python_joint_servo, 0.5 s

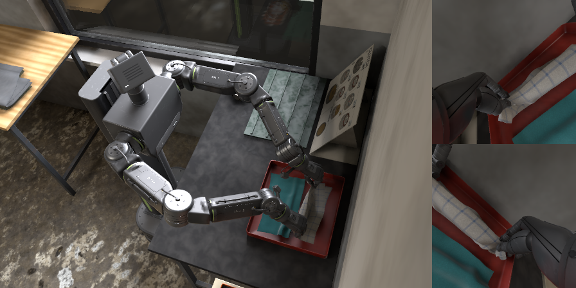R joints 92 24 -106 63 69 -46 49, 713 -140 65, 5 0 -100, 100 7 5, 0, tips 14 36 105, 18 45 106, 3 39 106, -11 38 102, -23 40 92. L joints 93 9 -109 56 66 -53 65, 711 46 67, 5 0 -100, -100 -7 -5, 0, tips 14 -37 103, 19 -44 106, 3 -38 105, -11 -38 102, -23 -40 92. Torso joints 637. Base. Camera 851 -691 1422, -34 47 -81, 90 42 -14
right.servo_j([1.606, 0.425, -1.852, 1.106, 1.199, -0.809, 0.851])
right.gripper.move(0.000)
right.move_thumb(0.014, 0.036, 0.105)
right.move_index(0.018, 0.045, 0.106)
right.move_middle(0.003, 0.039, 0.106)
right.move_ring(-0.011, 0.038, 0.102)
right.move_little(-0.023, 0.040, 0.092)
left.servo_j([1.622, 0.156, -1.911, 0.969, 1.160, -0.927, 1.136])
left.gripper.move(0.000)
left.move_thumb(0.014, -0.037, 0.103)
left.move_index(0.019, -0.044, 0.106)
left.move_middle(0.003, -0.038, 0.105)
left.move_ring(-0.011, -0.038, 0.102)
left.move_little(-0.023, -0.040, 0.092)
torso.move(0.637)
base.move(0.000, 0.000, 0.000)

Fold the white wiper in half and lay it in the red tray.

right.move_thumb(0.020, 0.079, 0.076)
right.move_index(0.015, 0.019, 0.092)
right.move_middle(0.005, 0.026, 0.098)
right.move_ring(-0.011, 0.039, 0.102)
left.move_thumb(0.019, -0.072, 0.077)
left.move_index(0.014, -0.017, 0.091)
left.move_middle(0.005, -0.027, 0.098)
left.move_ring(-0.011, -0.039, 0.102)
